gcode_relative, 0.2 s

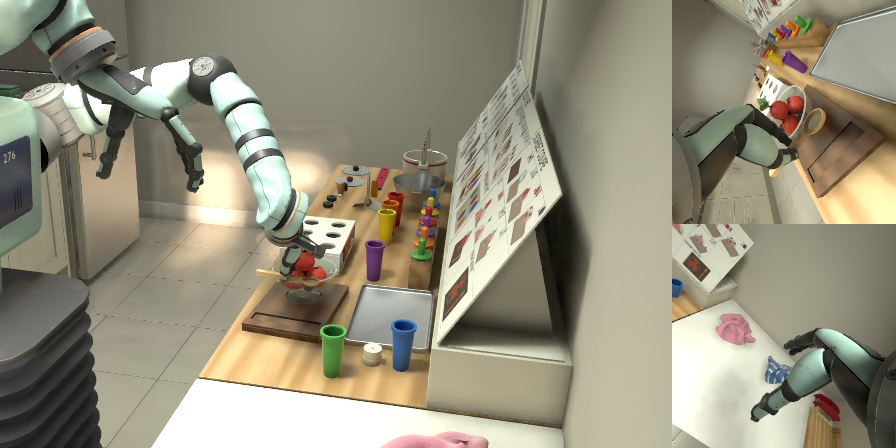R 480 -291 463, 0 0 -100, 100 0 0, 81, tips 13 -10 103, 18 89 104, 3 90 105. L 499 222 118, -23 9 -97, -9 -99 -7, 0, tips 12 -30 104, 13 -47 106, 5 -37 55. Base. Camera 795 -970 697, -16 92 -36, 98 18 3

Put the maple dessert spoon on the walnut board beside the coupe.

T1 G91 G1 X0.4 Y0.1 Z-0.1
T2 G91 G1 X-3.8 Y2.1 Z-32.9
